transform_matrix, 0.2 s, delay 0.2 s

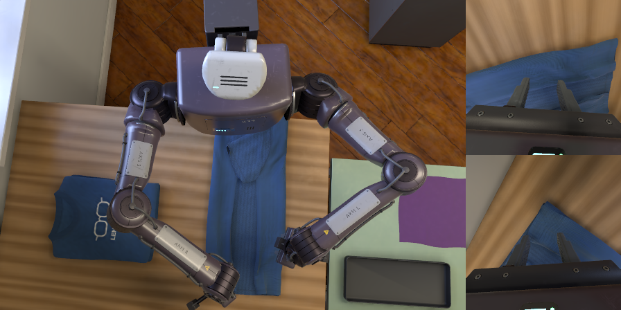R 616 -75 902, 20 -3 -98, -80 -58 -14, 46. L 498 135 901, 2 -14 -99, 91 -42 8, 46. Base. Camera 361 -26 2074, -14 2 -99, 5 100 1
right matrix: 0.566 -0.801 0.195 0.616 -0.812 -0.583 -0.033 -0.075 0.140 -0.140 -0.980 0.902; gripper: 0.046
left matrix: 0.424 0.905 0.019 0.498 0.897 -0.418 -0.143 0.135 -0.122 0.077 -0.990 0.901; gripper: 0.046
base: 0.000 0.000 0.000

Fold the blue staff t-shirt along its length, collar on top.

right matrix: 0.370 -0.922 0.118 0.625 -0.925 -0.377 -0.043 -0.089 0.084 -0.093 -0.992 0.894
left matrix: 0.326 0.945 -0.012 0.552 0.930 -0.323 -0.176 0.129 -0.170 0.046 -0.984 0.892
